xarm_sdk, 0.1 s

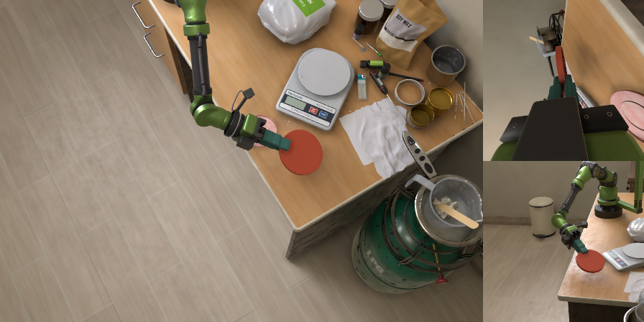R 491 437 90, 3 93 -36, -2 -36 -93, 10. Camera 980 493 1312, -32 -11 -94, -25 97 -3
arm.set_servo_cartesian([491.3, 436.8, 89.8, -111.2, 0.5, -2.3])
arm.set_gripper_position(91)

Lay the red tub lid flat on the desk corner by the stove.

arm.set_servo_cartesian([505.4, 463.4, 75.1, -113.0, 0.1, -4.3])
arm.set_gripper_position(71)
